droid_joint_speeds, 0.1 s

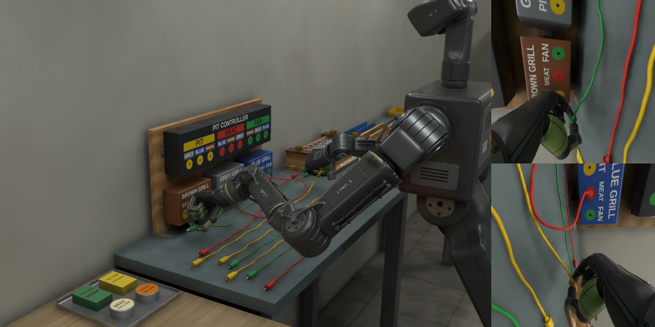R joints 28 43 -40 106 -3 -82 15, 526 -360 44, 12 -69 -71, 99 16 0, 2, tips 18 34 106, 19 58 108, 7 44 65, -10 41 58, -21 41 53. L joints 38 29 -45 90 -4 -72 5, 612 273 42, 27 66 -70, -93 36 -1, 2, tips 18 -34 106, 18 -59 108, 6 -43 65, -10 -41 58, -21 -40 53. Torso joints 468. Base. Camera -276 1438 653, 50 -82 -28, -85 -52 0

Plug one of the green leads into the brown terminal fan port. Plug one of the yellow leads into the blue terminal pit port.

[0.09, 0.16, -0.07, 0.40, 0.49, 0.47, -0.57, 1.00, 0.000, 0.000, 0.000, 0.000, 0.000, 0.000, 0.000, 0.010, 0.001, 0.002, 0.006, -0.014, 0.000, 0.000, 0.000, -0.16, 0.44, -0.05, 0.78, 0.55, 0.31, -0.49, 1.00, 0.000, 0.000, 0.000, 0.000, 0.000, 0.000, 0.000, 0.000, 0.000, 0.000, 0.000, 0.000, 0.000, 0.000, 0.000, 0.000, 0.000, 0.000, 0.00]
